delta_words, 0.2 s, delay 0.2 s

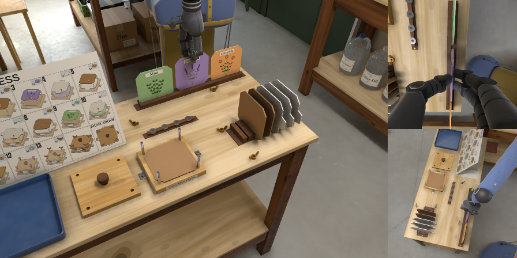R -10 618 997, -1 100 1, -44 -1 90, 0, tips 0 -11 176, 15 9 177, -15 9 178. Base. Camera 1626, 0 70 71, 100 0 0

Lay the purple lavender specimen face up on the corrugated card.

R right 10 up 53 near 34 tipnear 5 tipright 2 open 1t500512494i500491496m500489495 B500500500
